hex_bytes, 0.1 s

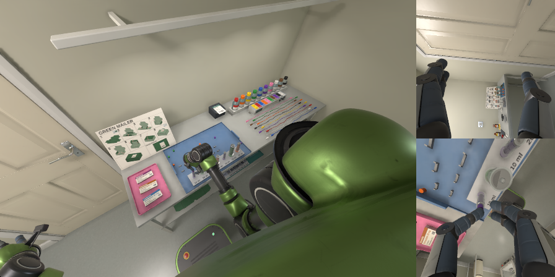R -83 764 368, 5 100 -1, 93 -5 -36, 10, tips 0 -11 142, 12 16 146, -12 16 147. L -642 512 26, -92 0 39, 0 100 0, 126, tips 0 75 145, 12 -74 147, -12 -74 147. Base. Head -33 52. Camera 899, 0 78 62, 100 0 0

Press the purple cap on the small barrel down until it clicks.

800800800800800800CB38007EE805800800800800800800800800800800800800000800800800800800800800800800800800800800800
